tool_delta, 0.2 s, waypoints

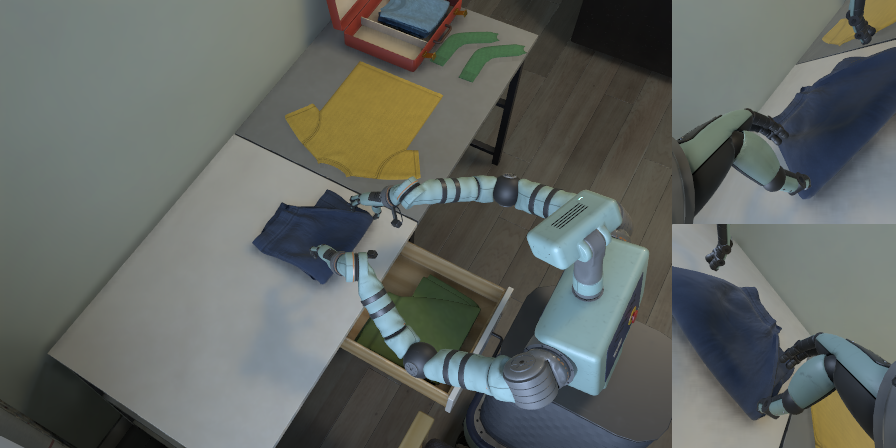R -17 1742 1084, -19 98 7, -91 -21 36, 54, tips 13 6 105, 18 72 106, 3 73 105. L -130 1741 921, -16 98 14, 72 21 -66, 54, tips 12 -6 104, 18 -73 105, 3 -73 105. Base. Camera 1955, -5 86 51, 100 6 0

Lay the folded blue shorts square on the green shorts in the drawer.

R501498511500500500501t500500500i500500500m500499500 L498502512500500500501t500500500i500500500m500500500
